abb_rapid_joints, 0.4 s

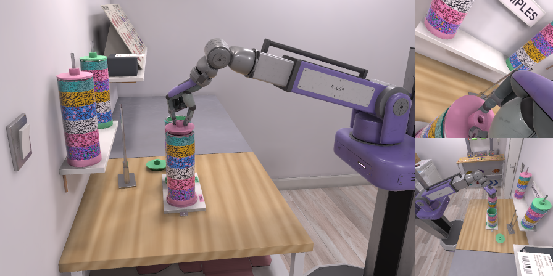R joints -6 107 92 -19 -75 31, 702 21 274, 0 -1 -100, 90 -43 0, 3, tips 16 30 121, 17 62 122, 7 33 70, -8 28 65, -17 31 57. Torso joints 593. Base. Camera 778 1098 611, -14 -93 -34, -99 15 0
MoveAbsJ [-5.9,106.6,91.7,-19.2,-74.9,31.1], vmax, fine, tool0;
g_MoveTo 2.6;
Set_thumb [15.8,29.7,121.0];
Set_index [17.0,62.0,122.2];
Set_middle [6.7,32.8,70.1];
Set_ring [-7.7,28.4,64.7];
Set_little [-16.8,31.3,56.7];
Set_torso [593.0];
Set_base [0.0,0.0,0.0];

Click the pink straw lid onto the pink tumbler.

MoveAbsJ [-5.9,104.3,85.8,-19.5,-72.8,31.9], vmax, fine, tool0;
g_MoveTo 0.0;
Set_thumb [18.5,49.3,113.8];
Set_index [19.4,42.5,116.2];
Set_middle [6.7,32.3,70.3];
Set_ring [-7.9,28.4,63.3];
Set_little [-16.2,30.9,57.9];
Set_base [0.0,-0.2,0.0];
